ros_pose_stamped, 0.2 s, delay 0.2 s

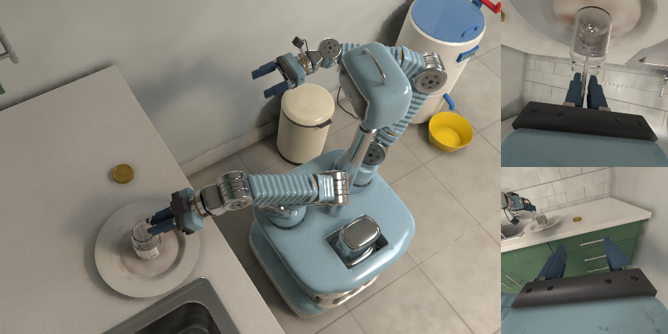R 263 156 1019, 10 98 -14, 99 -10 0, 70. L 6 631 1039, 30 84 -45, -94 33 0, 16. Camera -508 706 2098, 43 -29 -85, -53 -85 2
right_pose: {position: {x: 0.2633, y: 0.1564, z: 1.0194}, orientation: {x: -0.561, y: -0.504, z: -0.487, w: 0.440}}
right_gripper: {position: 0.0700}
left_pose: {position: {x: 0.0056, y: 0.6306, z: 1.0391}, orientation: {x: -0.494, y: 0.696, z: 0.301, w: 0.426}}
left_gripper: {position: 0.0158}

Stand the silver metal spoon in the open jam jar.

right_pose: {position: {x: 0.2633, y: 0.1563, z: 1.0194}, orientation: {x: -0.561, y: -0.504, z: -0.487, w: 0.440}}
left_pose: {position: {x: 0.0044, y: 0.6282, z: 1.0391}, orientation: {x: -0.493, y: 0.695, z: 0.301, w: 0.427}}
left_gripper: {position: 0.0396}
